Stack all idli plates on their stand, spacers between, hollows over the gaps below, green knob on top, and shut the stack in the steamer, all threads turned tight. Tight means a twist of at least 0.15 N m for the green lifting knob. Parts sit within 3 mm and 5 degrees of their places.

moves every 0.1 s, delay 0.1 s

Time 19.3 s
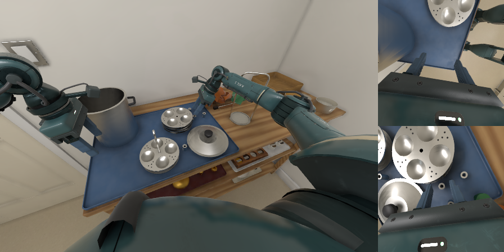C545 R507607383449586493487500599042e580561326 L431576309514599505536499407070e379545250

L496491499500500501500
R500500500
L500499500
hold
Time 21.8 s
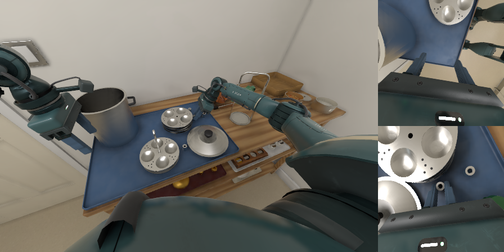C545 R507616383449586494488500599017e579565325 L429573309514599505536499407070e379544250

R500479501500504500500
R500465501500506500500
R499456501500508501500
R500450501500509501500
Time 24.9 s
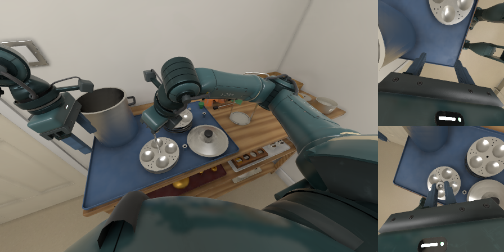C545 R473574321458586529556500583017e563549333 L429573309514599505536499407070e379544250

R494504503
R498504501e500499500
R499505500
hold
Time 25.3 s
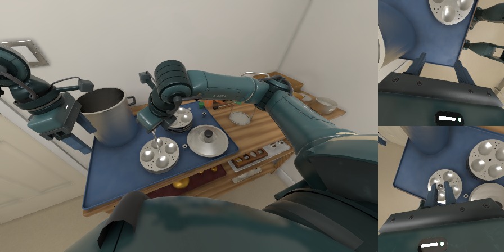C545 R471575322458586529556500583017e562549333 L429573309514599505536499407070e379544250

hold
hold
R500509500
R500519501
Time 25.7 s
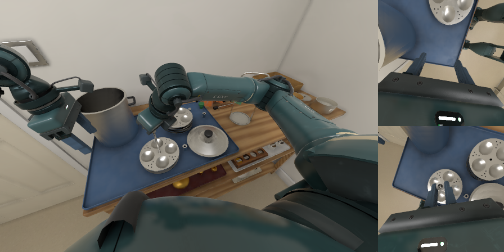C545 R471577322458586529556500583017e562550332 L429573309514599505536499407070e379544250

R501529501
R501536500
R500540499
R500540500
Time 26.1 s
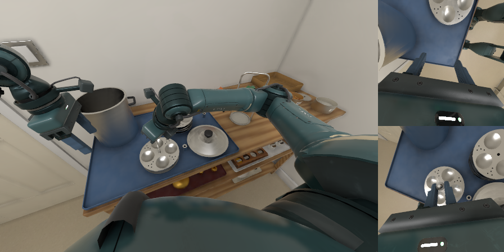C545 R471590322457586529556500583017e565558330 L429573309514599505536499407070e379544250

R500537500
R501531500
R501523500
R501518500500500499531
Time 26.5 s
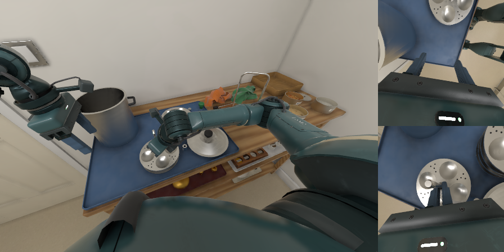C545 R471603322457585529556500583007e566564328 L429573309514599505536499407070e379544250

R501519500
hold
hold
hold
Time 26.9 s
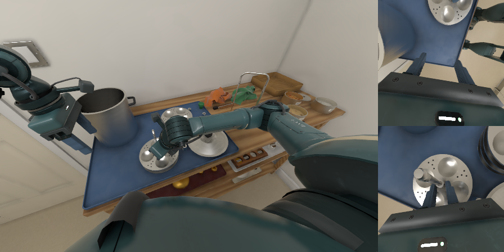C545 R471608322458586529556500583028e567566327 L429573308514599505536499407070e379544250

hold
hold
hold
hold
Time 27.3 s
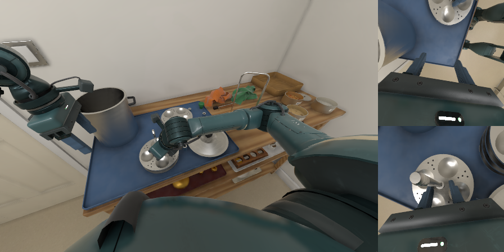C545 R471608322457586529556500583038e567566328 L429573309514599505536499407070e379544250

hold
R504491497e502492503 L501496502
R509481494500500500532 L503490505500499500500
R514470492 L508486509500498500500e505485511
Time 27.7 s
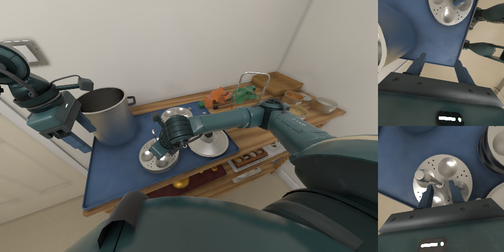C545 R473603320457586529556500583041e568563328 L430571310514599505537499407070e380543251

R517465495500497499500 L511486514500497500500
R516476509500491496500 L515493521500497500500e513487519
R513490526499486495500 L519503525500496500500
R512497534499484495500 L520510527500496500500
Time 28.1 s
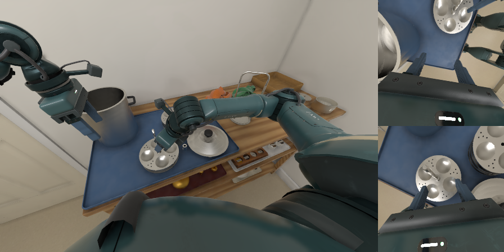C545 R480593325458588524546498589070e576555329 L437568318513599505541499409070e385537260

R513498534500483494500 L520513526500496500500
R513497533500483494500 L519514526501496500500
R513497533500483494500 L519514526501497500500
R513498533500482494500 L519514526501497500500
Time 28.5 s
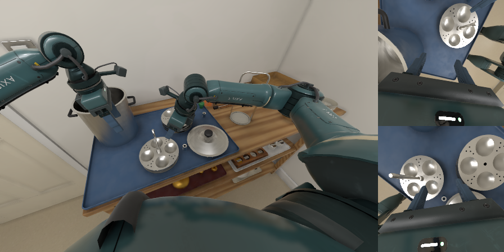C545 R485592339461591513521495598070e581551328 L445574330513599506546499411070e393539269

R513497534500482494500 L519514526501496500500
R513497534500483495500 L520515526501496499500
R513498533500483495500 L520514526501497499500
R514497533501483494500 L519514526501497500500
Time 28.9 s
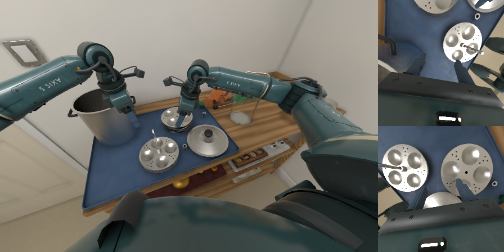C545 R491591355466594503494495600070e580549328 L454580341514599507551499414070e404541278

R513497533501483494500 L519514526501496500500
R513498533500483494500 L519515525501496500500
R513498533500483494500 L518517524500496500500
R514500533500483495500 L517520522500497500500
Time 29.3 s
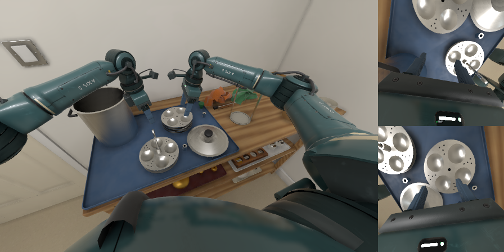C545 R496590370475597496468496595070e573546331 L462587353513599508556499417070e416543285

R513504532501483495500 L515523519501497500500
R512514529501484494500 L512522516501497500500
R510521524501485494500 L508520511501498500500
R507522517500488496500 L505516507
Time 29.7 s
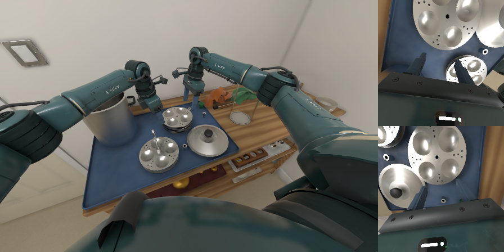C545 R501595382484598491446499584070e562546333 L467597360512599509559500419070e426546288

R505519510500492497500 L503511505501499500500
R503511504501496499500 L502505502500499500500
R501503501
hold
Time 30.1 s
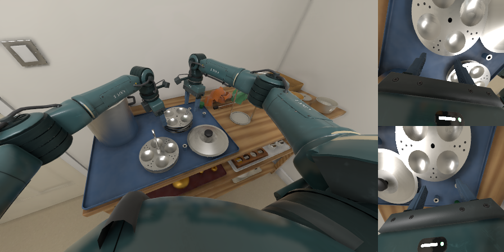C545 R503600385487599490440500580070e559547333 L468600361512599509560500420070e429547288

hold
hold
hold
R500507501 L500506500
R499514501 L499512501
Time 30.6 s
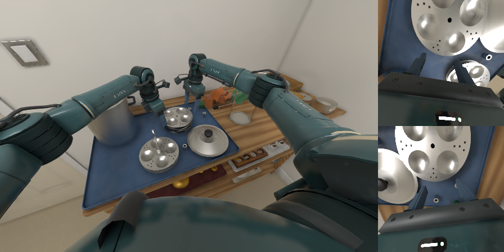C545 R503601385487599491440500580070e558548333 L468601361512599509560500420070e428548288

R499517500 L499515501
R499515499 L500514501
R497509498 L502508502
R494502496 L505502504
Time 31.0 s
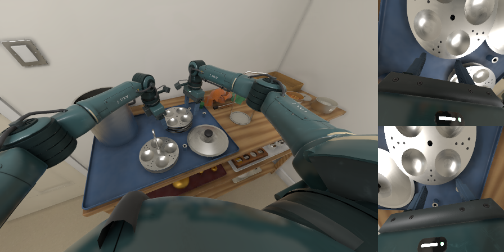C545 R502607385487599491440500580070e558550333 L468606361512599509560500420070e429550288

R494500495 L506500504
R494499495 L507498504
R493492494 L506491503
R492483492 L505482500
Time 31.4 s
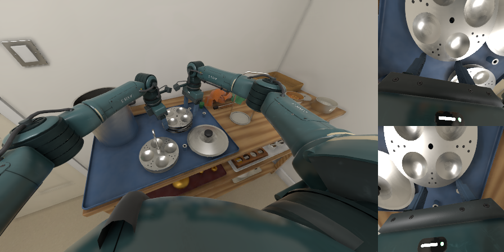C545 R501607384488599492440500580071e558550333 L469606362511599508560500420070e433550289

R489474484 L502473493
R487467476 L500467485
R486462471 L499461479
R485460468 L498458476
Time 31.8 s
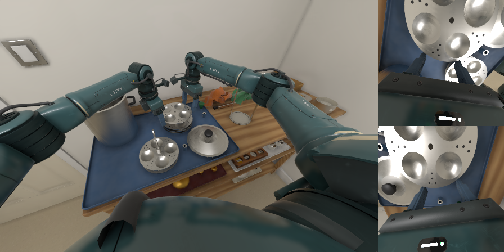C545 R499593377489599492441500580071e563545333 L467592355510599508559500419070e422544287

R484460466 L498459474
R484463463 L497462471
R482469458 L495468466
R481476453 L494476461
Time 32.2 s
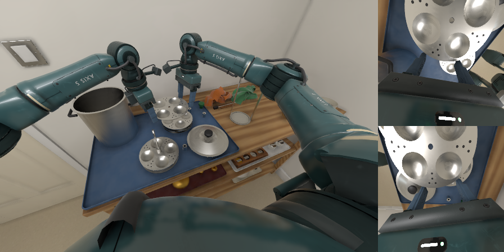C545 R495578363489599492440500580071e566539333 L463577341510599508560500420070e409538281

R480486450 L493485458
R480494449e500496500 L493492457501498498500
R480498450e498499501 L493497458
R482500455e494501501 L494499463
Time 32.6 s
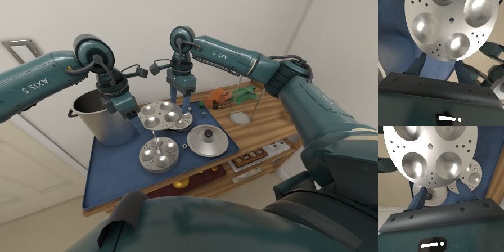C545 R490575344489599492440500580071e567538332 L458574322510599509560501420070e395538271

R485504465498499502500 L498503474
R488507477 L501507486
R491510485 L503509494
R492511489 L505510498
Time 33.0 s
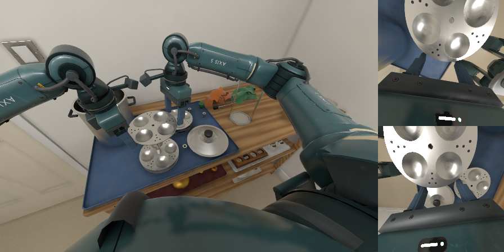C545 R487577335490599492440500580071e566539333 L455576313510599508560500420070e391540266

L506506501
R494502494 L506501503
hold
hold
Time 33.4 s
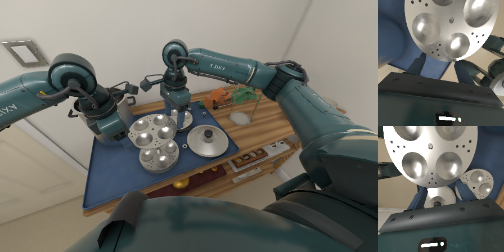C545 R487580334490599491440501580071e566541332 L455578312510599508561500420070e390541265

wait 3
R493501494 L505501503
R492503494 L504503503
R493505494 L504505504
R494506494 L505507504502500498500
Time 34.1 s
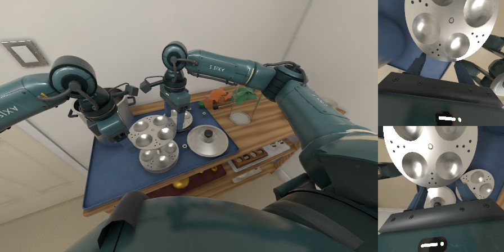C545 R487581334490599491440501580071e566541333 L455580312510599508560500420070e389542265

R494508494499500503500 L505508504
R494508494 L505508504502501498500
R494505494499500502500 L505505504
hold
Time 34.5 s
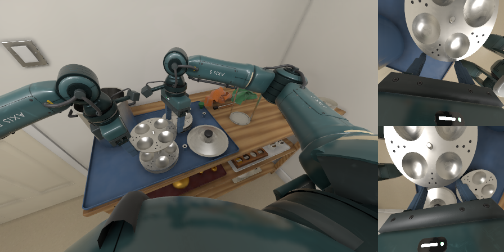C545 R487584334489599492441500581071e567543332 L454584312510599508559501419070e389544265

L506499503
hold
hold
R494508494 L506507503
R494518494 L506516503501500498500
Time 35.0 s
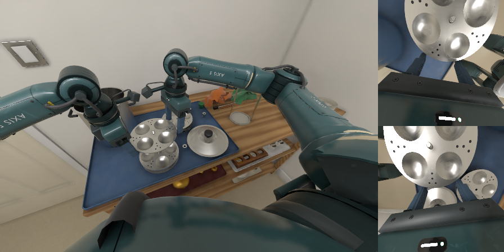C545 R487586334489599492441500581071e567544332 L454585312510599508559501419070e389545265

R494528495 L506526504
R494534495498499503500 L506532504
R493534495 L506532503501500498500
R494530495 L506528503
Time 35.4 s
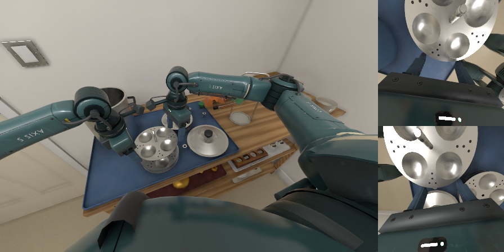C545 R487599334489599491441501581071e568550331 L454598312510599507559500419070e389551263

R494522494 L506521503501500498500
R494514494 L506512503
L506505503
R494501495
